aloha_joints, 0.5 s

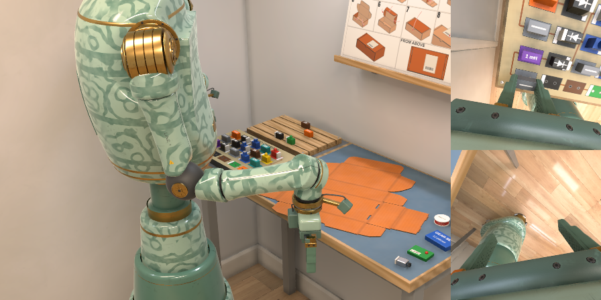R joints 6 -2 14 100 130 130 119, 361 -308 58, 0 0 -100, 0 -100 0, 110. L joints -62 37 14 124 46 -68 69, 82 412 36, 8 5 -100, 61 -80 1, 31. Torso joints 478. Base. Camera 248 -1554 927, -5 90 -43, 100 2 -7
[-1.076, 0.641, 0.239, 2.158, 0.809, -1.181, 1.212, 0.28, 0.105, -0.029, 0.238, 1.748, 2.273, 2.273, 2.072, 1.00, 0.478, 0.000, 0.000, 0.000]

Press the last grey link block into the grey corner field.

[-1.024, 0.626, 0.192, 2.079, 0.777, -1.135, 1.177, 0.01, 0.105, -0.030, 0.237, 1.749, 2.272, 2.274, 2.072, 1.00, 0.478, 0.000, 0.000, 0.000]
